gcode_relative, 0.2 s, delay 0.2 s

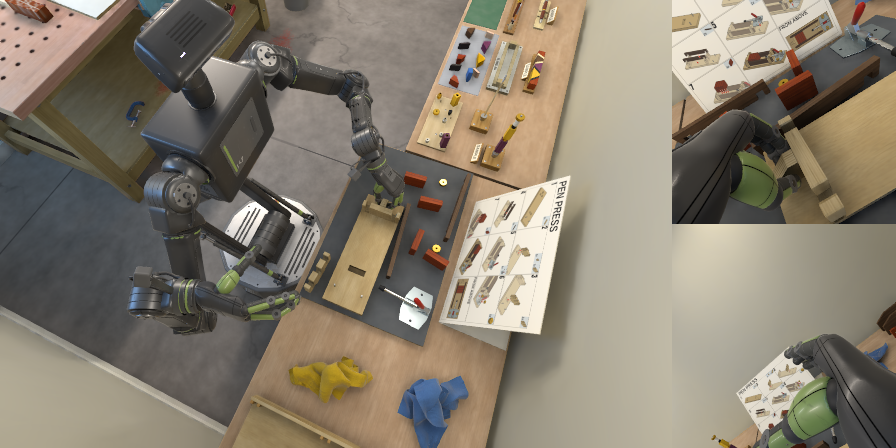R 372 -320 423, 47 88 -9, 88 -47 5, 96, tips 15 -12 123, 21 106 124, 4 106 125, -13 107 122, -28 104 102. L 489 73 61, -1 -21 -98, -100 10 -1, 11, tips 17 -32 124, 23 -59 124, 7 -57 124, -10 -43 56, -22 -42 51. Base. Camera 552 -429 1030, -17 36 -92, 92 38 -2

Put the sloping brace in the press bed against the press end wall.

T1 G91 G1 X1.0 Y0.2 Z-0.3
T2 G91 G1 X0.7 Y0.4 Z6.4 A-1.3 B-0.4 C0.4 S0.5
